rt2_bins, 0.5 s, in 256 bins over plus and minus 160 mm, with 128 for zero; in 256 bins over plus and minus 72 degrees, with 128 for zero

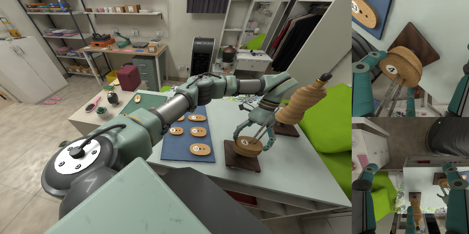R 465 -369 431, 0 0 -100, 0 100 0, 142, tips 0 -82 147, 71 41 147, -71 41 147. L 527 20 107, -32 -8 -94, 91 25 -33, 142, tips 0 112 126, 55 -32 147, -56 -31 146. Base. Head 43 45. Camera 86 54 546, 51 48 -71, 68 -73 0

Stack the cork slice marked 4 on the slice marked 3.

0 128 128 128 128 128 128 0 128 128 128 128 128 128 128 128 128 128 128 128 128 128 128 0 128 128 128 154 122 129 102 121 129 128 128 128 128 128
